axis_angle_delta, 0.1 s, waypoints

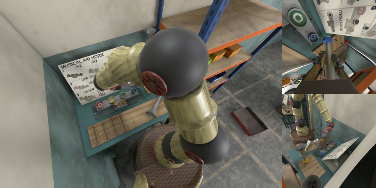R 485 16 147, 29 -68 -67, 83 -18 53, 24. Camera 37 167 771, 47 -20 -86, -39 -92 0

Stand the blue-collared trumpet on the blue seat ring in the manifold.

position: 0.0 1.3 0.7; rotation: -0.38 0.71 0.59 17.0; gripper: 1.3
